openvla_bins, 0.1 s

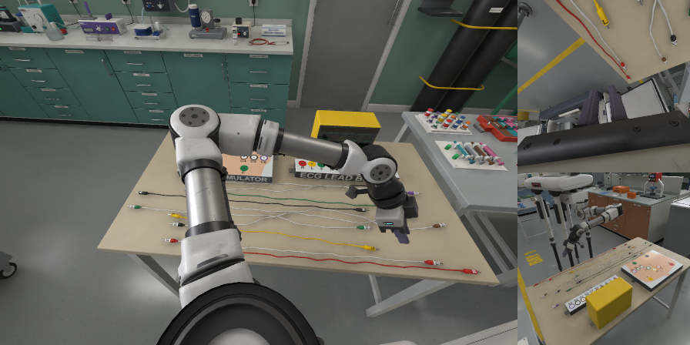R 355 152 516, 53 76 38, 48 -64 60, 17. Base. Camera 1468, 0 -68 -74

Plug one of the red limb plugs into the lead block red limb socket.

147 136 132 125 126 113 40 128 128 128
